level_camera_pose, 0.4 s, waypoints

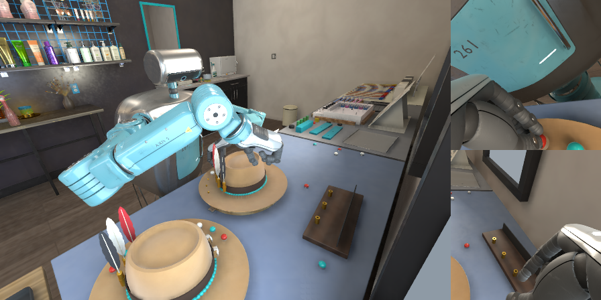R 79 257 453, 2 91 42, 100 0 -6, 9, tips 16 30 124, 16 64 125, 7 44 74. L -61 457 802, 0 100 -1, 100 0 -6, 0, tips 16 -40 124, 24 -52 126, 7 -53 125. Base. Camera 1320, -3 44 90, 100 6 0
R520564363502591542600500494009t500500500i500500500m500500500 L485614450500600499600500494000t500500500i500500500m500500500 B500500500

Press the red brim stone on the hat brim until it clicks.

Rt500501500 L485618451500600499600500494000t500491497i498506497m499506498
